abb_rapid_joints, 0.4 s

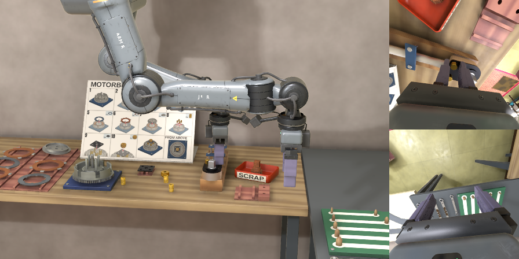R joints 12 0 0 83 0 -96 0, 505 -244 217, 0 0 -100, 0 100 0, 94. L joints -17 -9 -3 93 35 -73 154, 300 213 86, -1 0 -100, 13 -99 0, 24. Torso joints 753. Base. Camera 425 -1711 775, -10 95 -29, 99 11 0
T_ROB_R: MoveAbsJ [12.3,0.0,-0.4,83.4,0.3,-95.7,0.2], vmax, fine, tool0;
T_ROB_R: g_MoveTo 94.0;
T_ROB_L: MoveAbsJ [-17.0,-9.4,-2.8,92.5,35.3,-73.2,153.6], vmax, fine, tool0;
T_ROB_L: g_MoveTo 24.1;
Set_torso [752.6];
Set_base [0.0,0.0,0.0];

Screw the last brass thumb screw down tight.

T_ROB_L: MoveAbsJ [-16.9,-9.3,-2.8,92.5,35.2,-73.3,153.5], vmax, fine, tool0;
T_ROB_L: g_MoveTo 0.1;
Set_base [-0.1,0.1,0.0];
